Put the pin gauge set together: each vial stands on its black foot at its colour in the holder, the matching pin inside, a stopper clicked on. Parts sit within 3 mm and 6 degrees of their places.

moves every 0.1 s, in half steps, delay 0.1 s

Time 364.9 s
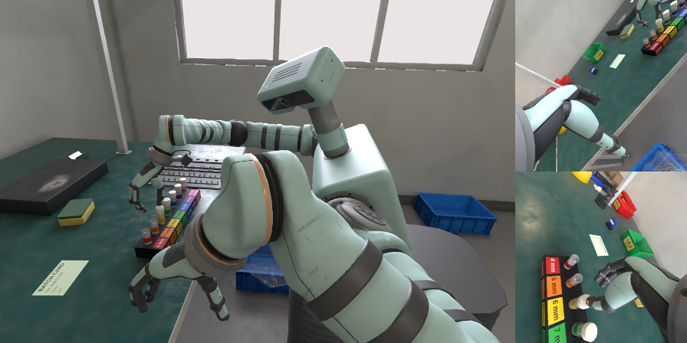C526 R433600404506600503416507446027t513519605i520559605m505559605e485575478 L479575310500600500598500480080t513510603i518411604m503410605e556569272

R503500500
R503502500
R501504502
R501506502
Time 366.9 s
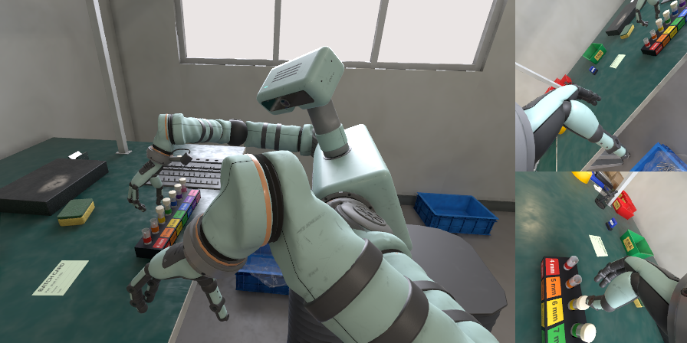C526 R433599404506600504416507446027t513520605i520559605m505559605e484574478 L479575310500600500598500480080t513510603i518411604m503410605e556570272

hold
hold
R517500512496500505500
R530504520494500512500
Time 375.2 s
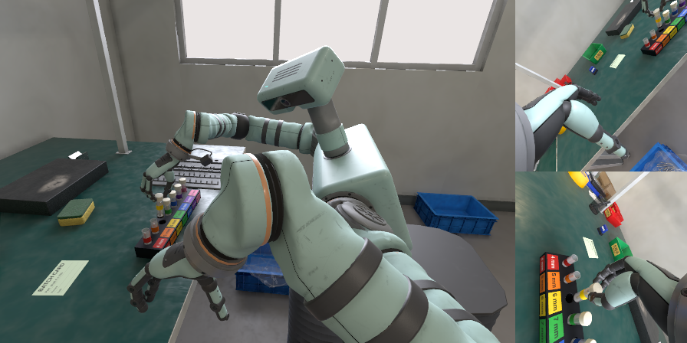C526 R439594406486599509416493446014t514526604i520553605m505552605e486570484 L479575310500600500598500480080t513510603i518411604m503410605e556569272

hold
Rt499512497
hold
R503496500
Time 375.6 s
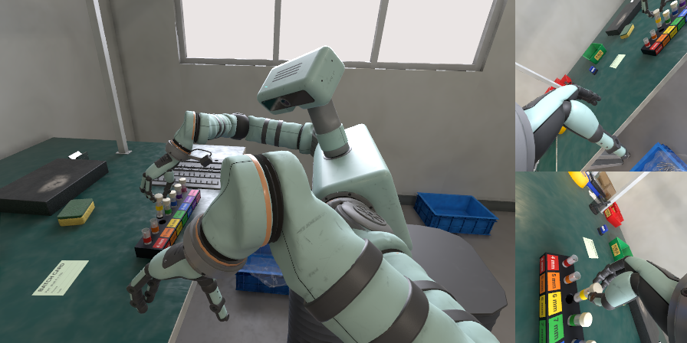C526 R439594406486599509416493446014t513526604i520553605m505552605e486570484 L479575310500600500598500480080t513510603i518411604m503410605e556569272

hold
hold
R500496500504500492500
R497496500507502482500
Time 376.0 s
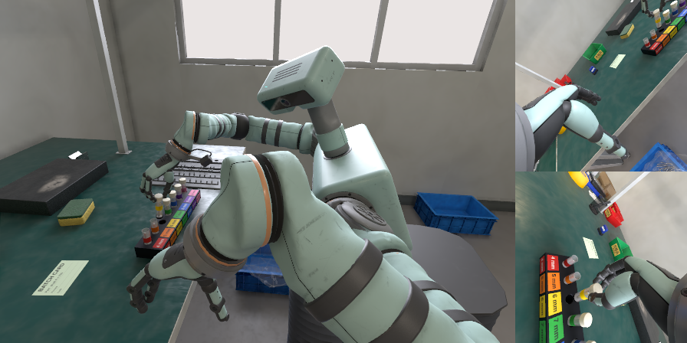C526 R439594406487599509416494446014t513526604i520553605m505552605e486570484 L479575310500600500598500480080t513510603i518411604m503410605e556569272

R496496498506502478500
R494496499504500479500
R492496503498502481500
R492496506491502482500
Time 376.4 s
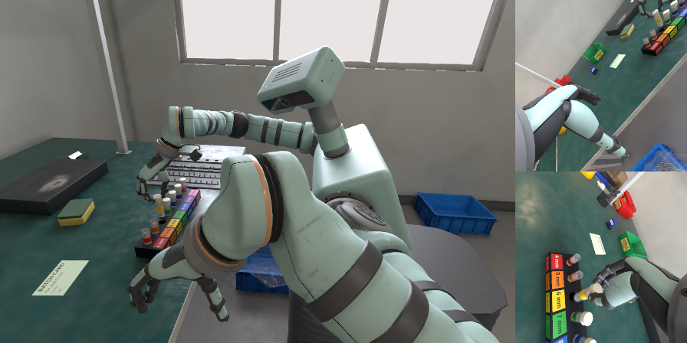C526 R438594405503599513416509447014t513526604i520553605m505552605e485567479 L479575310500600500598500480080t513510603i518411604m503410605e556569272

R494496509485502484500
R497496510482502489500
R500496510479502496500
R501496512480502500500
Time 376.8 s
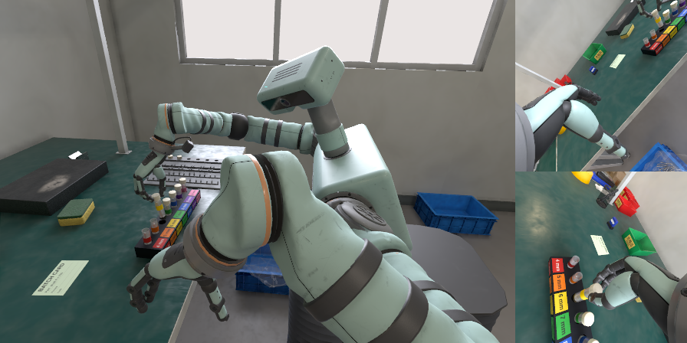C526 R436594406514599502416512446014t513526604i520553605m505552605e485569479 L479575310500600500598500480080t513510603i518411604m503410605e556569272

R503496508487500502500
hold
R506500501501500504500
R506500501504500505500
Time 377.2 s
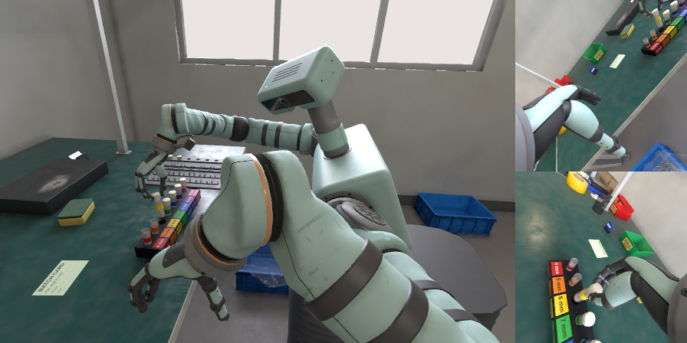C526 R437594407512599494416507446014t513526604i520553605m505552605e486572484 L479575310500600500598500480080t513510603i518411604m503410605e556570272

R506498501503500508500
R507498500503500508500
R507500500503500508500
R506500498504500509500
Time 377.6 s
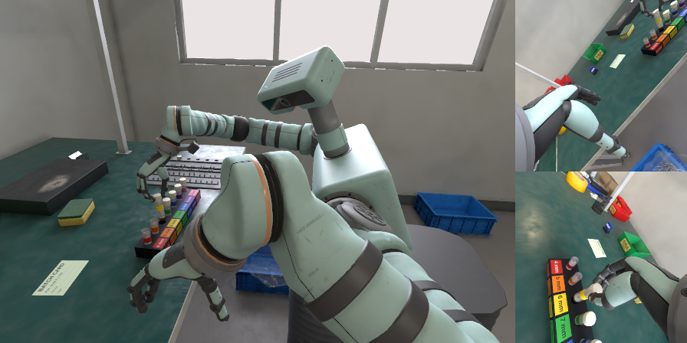C526 R437595407507600496416504446014t513526604i520553605m505552605e486572484 L479575310500600500598500480080t513510603i518411604m503410605e556570272

R504500499503500508500
R506498501502500506500
R506498501502500503500
R504498502502500503500
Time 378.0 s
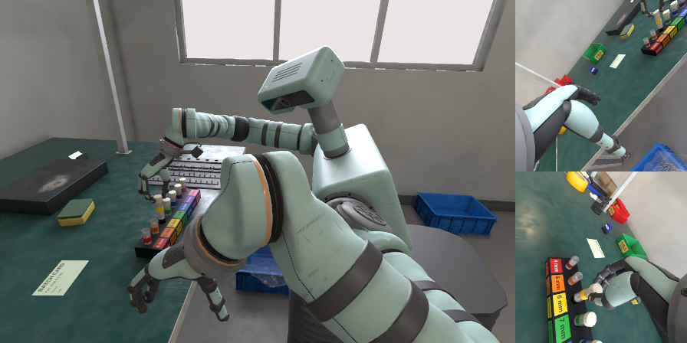C526 R438595407502600499416501446014t513526604i520553605m505552605e486572485 L479575310500600500598500480080t513510603i518411604m503410605e556570272

hold
hold
hold
hold
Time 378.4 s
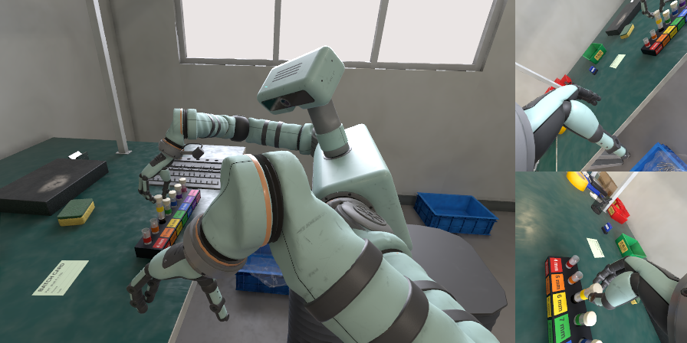C526 R438595407501600500416500446014t513526604i520553605m505552605e486572485 L479575310500600500598500480080t513510603i518411604m503410605e556569272

hold
hold
R501502502
R500508503497500500500
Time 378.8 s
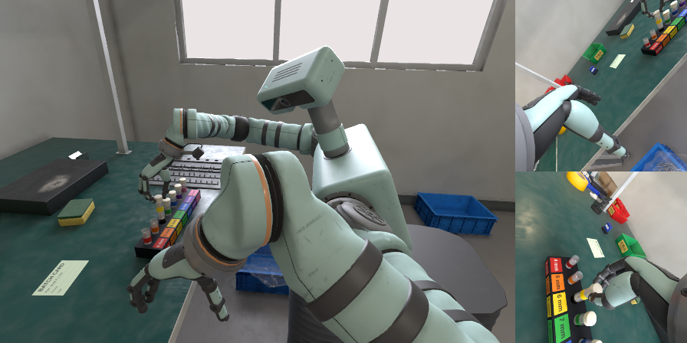C526 R438595407501600500416500446014t513526604i520553605m505552605e486572485 L479575310500600500598500480080t513510603i518411604m503410605e556570272

R501512502
R503516500
R503518500
R501518502
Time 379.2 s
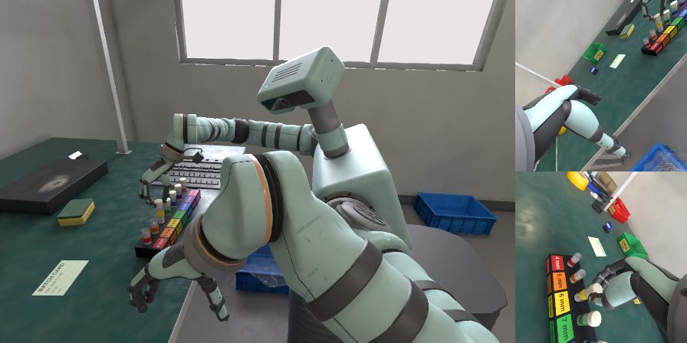C526 R438599407501600499416500446014t513526604i520553605m505552605e486575485 L479575310500600500598500480080t513510603i518411604m503410605e556569272

R503518500
R504516502501500502500
R504510502
R503504500
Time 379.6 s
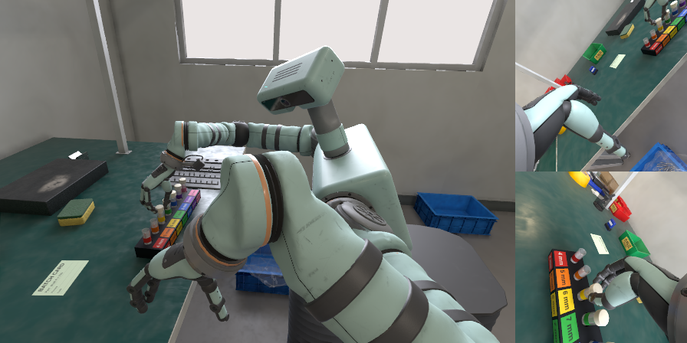C526 R438604407501600499416500446014t513526604i520553605m505552605e486578486 L479575310500600500598500480080t513510603i518411604m503410605e556570272

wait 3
Rt500507498i500497499m500497499
Rt501500500i500500501m500499500
Rt500499500i500501500m500501500
Rt500498500i500502500m500502500
Rt500498500i500502500m500503500
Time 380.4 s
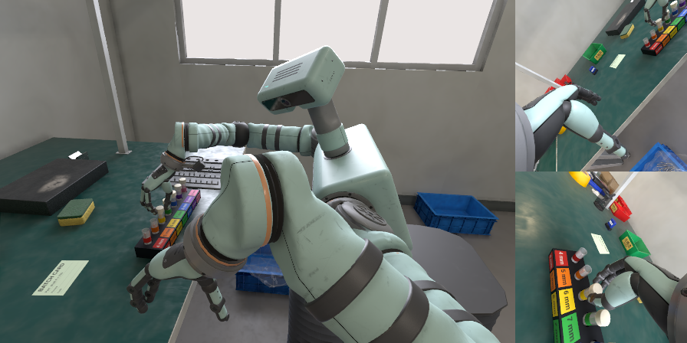C526 R438604407500600499416500446017t513524605i520554606m505553605e486578486 L479575310500600500598500480080t513510603i518411604m503410605e556569272

Rt500498500i500503500m500503500
Rt500496500i500504500m500505500
hold
hold
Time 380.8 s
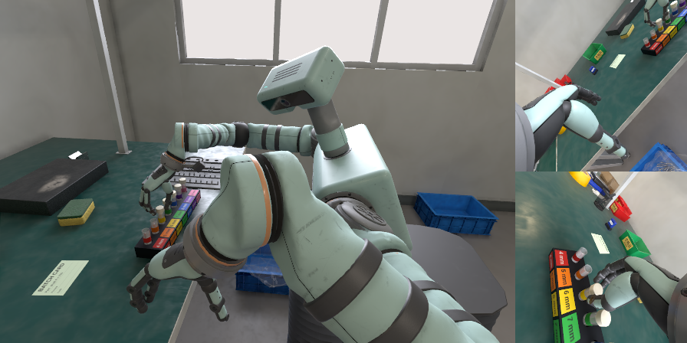C526 R438604407500600499416500446025t513521605i520558605m505558605e486578486 L479575310500600500598500480080t513510603i518411604m503410605e556570272

Rm501501500
R502488503
R502472503
R498456524500504500500
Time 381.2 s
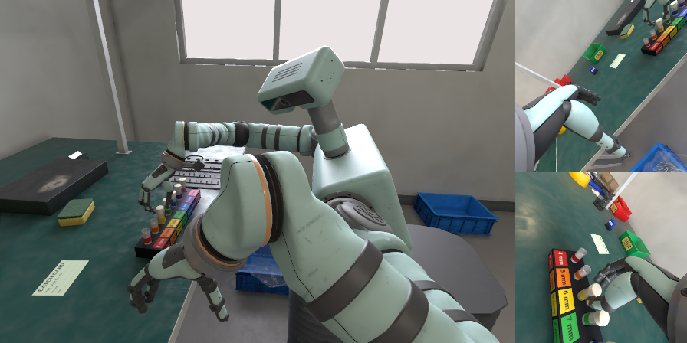C526 R438603407500600499416500446027t513520605i520559605m505559605e486578486 L479575310500600500598500480080t513510603i518411604m503410605e556570272

R492444566500512500500
R487448600500520500500
R484466619500526500500
R480482627500526500500
